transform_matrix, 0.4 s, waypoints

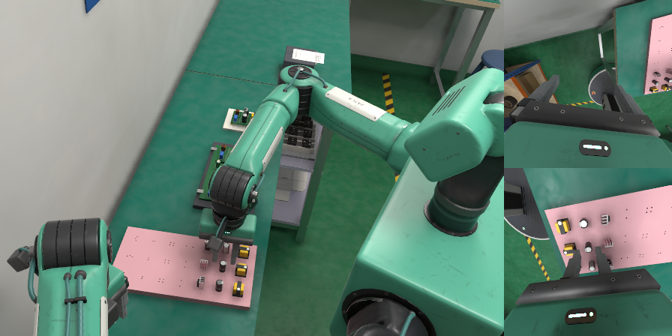R 420 18 61, 0 0 -100, 91 42 0, 29. L 440 376 223, 0 0 -100, 0 -100 0, 110. Camera 109 632 915, 31 -69 -65, -86 -49 11
right matrix: -0.416 0.910 0.001 0.420 0.910 0.416 -0.002 0.018 -0.002 0.000 -1.000 0.061; gripper: 0.029
left matrix: 1.000 0.001 -0.002 0.440 0.001 -1.000 -0.001 0.376 -0.002 0.001 -1.000 0.223; gripper: 0.110

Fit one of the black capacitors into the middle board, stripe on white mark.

right matrix: -0.415 0.910 0.002 0.420 0.910 0.415 0.003 0.018 0.002 0.003 -1.000 0.031
left matrix: 1.000 0.001 -0.001 0.439 0.001 -1.000 0.000 0.376 -0.001 0.000 -1.000 0.223
